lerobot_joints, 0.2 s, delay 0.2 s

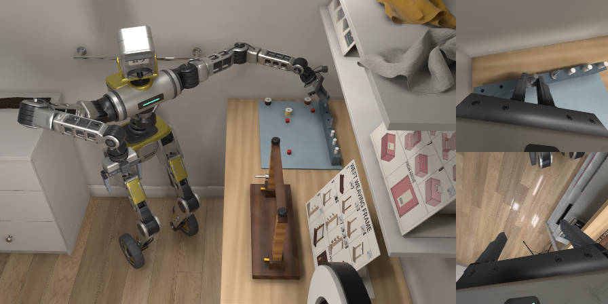R joints -24 129 35 112 -55 81 -140, 376 -275 272, 0 0 -100, 0 100 0, 110. L joints 97 97 -99 68 -97 45 0, 390 761 170, 55 40 -73, 48 -87 -12, 20. Torso joints 385. Base. Camera 1466 -664 1437, -58 45 -68, 62 79 0
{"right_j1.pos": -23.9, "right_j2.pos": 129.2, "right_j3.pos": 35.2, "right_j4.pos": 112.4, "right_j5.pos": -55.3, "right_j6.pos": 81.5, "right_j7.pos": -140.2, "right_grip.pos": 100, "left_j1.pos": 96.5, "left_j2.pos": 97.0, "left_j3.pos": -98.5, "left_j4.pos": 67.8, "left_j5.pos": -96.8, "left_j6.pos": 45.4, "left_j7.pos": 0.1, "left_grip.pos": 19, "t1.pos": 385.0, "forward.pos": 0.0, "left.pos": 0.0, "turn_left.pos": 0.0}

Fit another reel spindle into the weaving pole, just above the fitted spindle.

{"right_j1.pos": -24.0, "right_j2.pos": 129.1, "right_j3.pos": 35.1, "right_j4.pos": 112.5, "right_j5.pos": -55.4, "right_j6.pos": 81.3, "right_j7.pos": -140.2, "right_grip.pos": 100, "left_j1.pos": 102.1, "left_j2.pos": 100.1, "left_j3.pos": -100.7, "left_j4.pos": 87.6, "left_j5.pos": -112.8, "left_j6.pos": 52.0, "left_j7.pos": 1.8, "left_grip.pos": 1, "t1.pos": 386.5, "forward.pos": 0.1, "left.pos": 0.0, "turn_left.pos": 0.0}
